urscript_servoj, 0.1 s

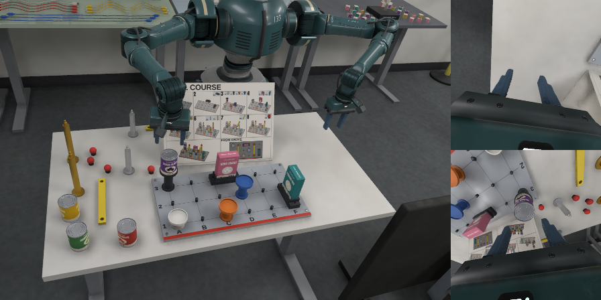R joints 93 56 -90 70 -83 103 30, 494 -406 221, -20 5 -98, -25 -97 0, 64. L joints 107 57 -121 116 -89 72 57, 403 255 140, -1 0 -100, 1 -100 0, 52. Torso joints 426. Base. Camera 1332 -577 934, -70 30 -65, 29 95 12
servoj([1.6220, 0.9698, -1.5757, 1.2278, -1.4533, 1.8013, 0.5254]) # right
rq_move(107) # right
servoj([1.8618, 0.9921, -2.1057, 2.0191, -1.5461, 1.2480, 0.9924]) # left
rq_move(134) # left
set_torso([0.426])
set_base([0.000, 0.000, 0.0000])

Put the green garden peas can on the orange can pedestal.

servoj([1.6202, 0.9707, -1.5761, 1.2244, -1.4532, 1.7996, 0.5208]) # right
servoj([1.8620, 0.9884, -2.1051, 2.0197, -1.5460, 1.2492, 0.9966]) # left
set_base([0.000, -0.005, 0.0001])
